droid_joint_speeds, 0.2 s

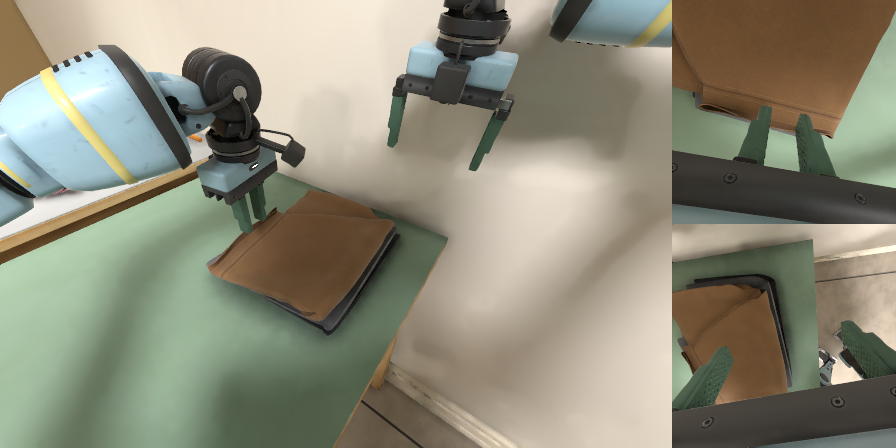R joints 160 34 -103 82 -67 96 -94, 575 -206 234, 11 1 -99, -62 -78 -8, 110. L joints 134 15 -85 71 -87 100 -67, 606 76 112, 4 3 -100, -83 55 -2, 26. Torso joints 274. Base. Head -9 39. Camera 238 -13 386, 77 -12 -63, -15 -99 0

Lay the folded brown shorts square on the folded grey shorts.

[0.02, 0.02, 0.01, 0.02, 0.01, 0.02, 0.00, 0.00, -0.03, -0.09, -0.03, -0.22, -0.03, 0.00, -0.39, 0.76, 0.000, 0.000, 0.000, 0.00, 0.00, 0.00]
